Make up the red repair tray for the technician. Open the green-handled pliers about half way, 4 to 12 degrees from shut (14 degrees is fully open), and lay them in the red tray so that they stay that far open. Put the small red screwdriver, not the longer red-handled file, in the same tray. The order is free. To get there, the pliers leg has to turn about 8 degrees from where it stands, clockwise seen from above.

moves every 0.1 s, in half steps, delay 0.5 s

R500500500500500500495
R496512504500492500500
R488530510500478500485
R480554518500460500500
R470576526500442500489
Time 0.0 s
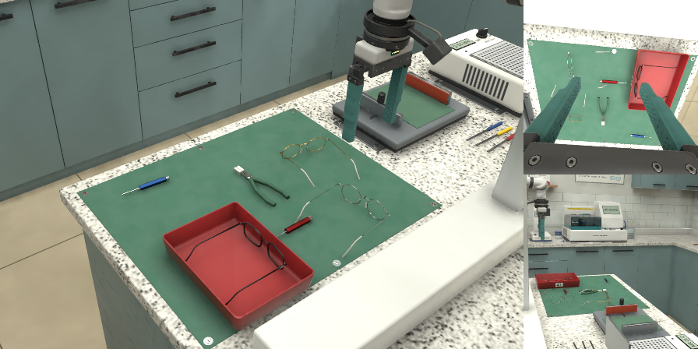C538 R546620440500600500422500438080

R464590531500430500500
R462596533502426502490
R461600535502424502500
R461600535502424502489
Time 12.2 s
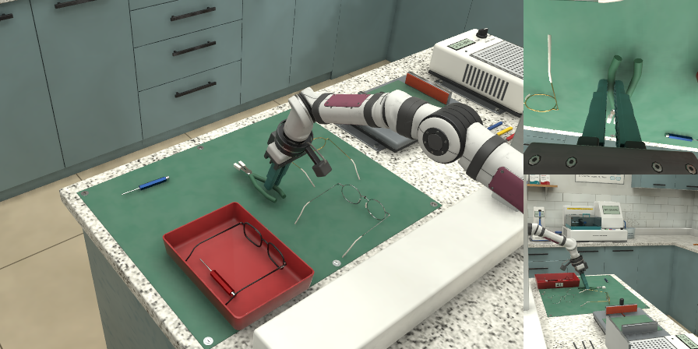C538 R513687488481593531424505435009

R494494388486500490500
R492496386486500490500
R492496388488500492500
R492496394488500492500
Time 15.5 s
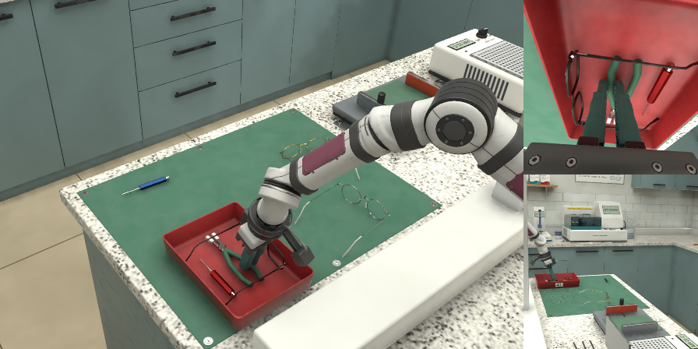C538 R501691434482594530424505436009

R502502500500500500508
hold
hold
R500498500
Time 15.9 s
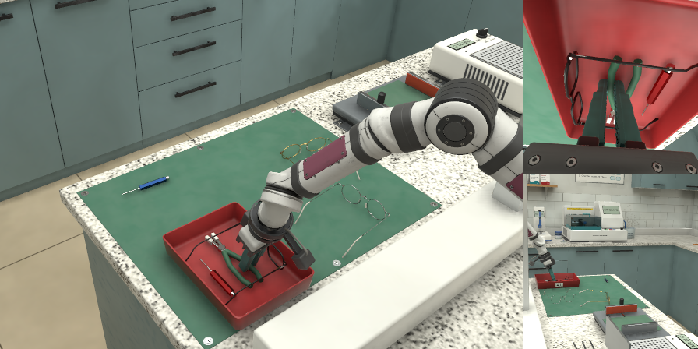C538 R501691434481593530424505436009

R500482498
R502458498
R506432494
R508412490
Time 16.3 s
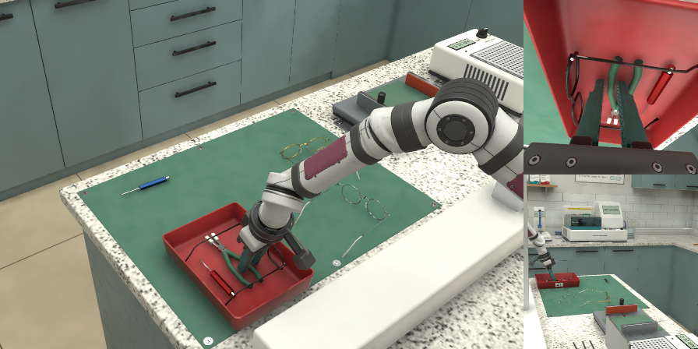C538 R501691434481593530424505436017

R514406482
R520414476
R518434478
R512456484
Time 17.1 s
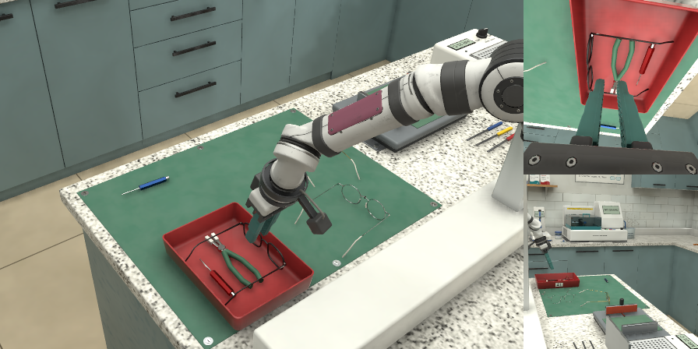C538 R505667430480593531424505436017

hold
hold
hold
hold
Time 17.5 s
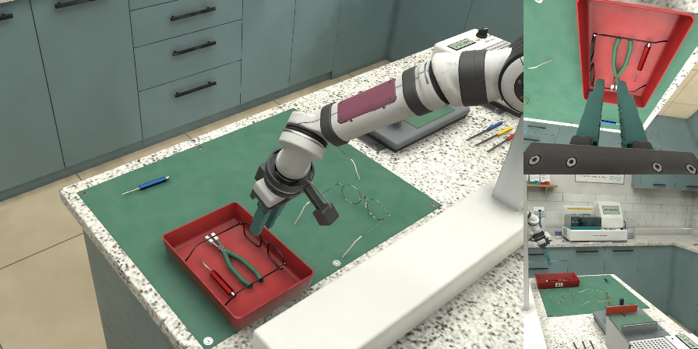C538 R506663428481593531424505435017

hold
hold
hold
hold
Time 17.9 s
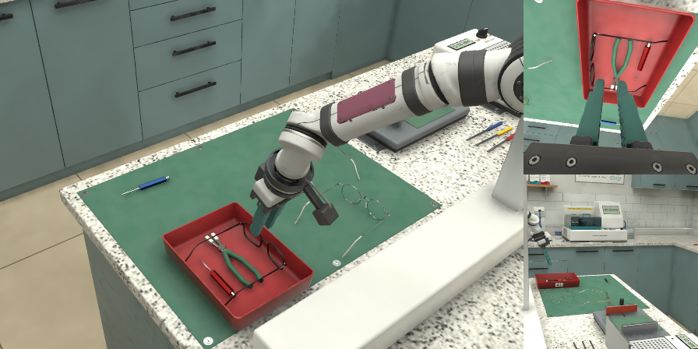C538 R506663428481593530424505436017

hold
hold
hold
hold
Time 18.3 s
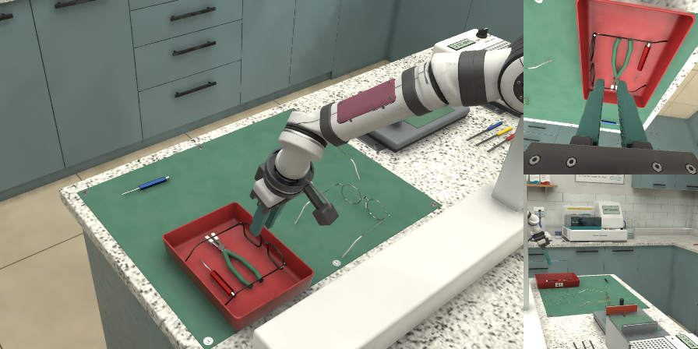C538 R506663428481593530424505436017

done
